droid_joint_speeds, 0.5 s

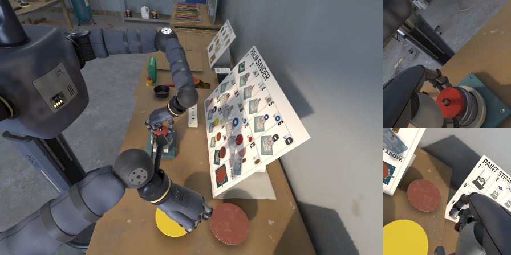R joints 72 51 -63 103 54 -79 48, 602 -238 152, 0 0 -100, 100 0 0, 38, tips 15 11 114, 15 84 115, 6 43 74, -10 40 66, -21 39 59. L joints 94 26 -105 91 127 -93 -118, 421 102 83, 0 -1 -100, 100 3 0, 51, tips 16 -16 125, 24 -81 125, 6 -82 125, -10 -42 56, -22 -42 51. Torso joints 686. Base. Camera 624 -430 656, -10 70 -70, 98 20 6

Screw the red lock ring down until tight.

[0.00, 0.00, 0.00, 0.00, 0.00, 0.00, 0.00, 0.60, 0.000, 0.000, 0.000, 0.000, 0.000, 0.000, 0.000, 0.000, 0.000, 0.000, 0.000, 0.000, 0.000, 0.000, 0.000, -0.01, 0.04, 0.01, 0.02, 0.01, 0.05, 0.09, 0.42, 0.003, 0.049, 0.008, 0.002, -0.024, 0.002, 0.000, -0.027, 0.004, 0.000, 0.001, 0.001, 0.000, 0.000, 0.000, 0.000, 0.000, 0.000, 0.000]
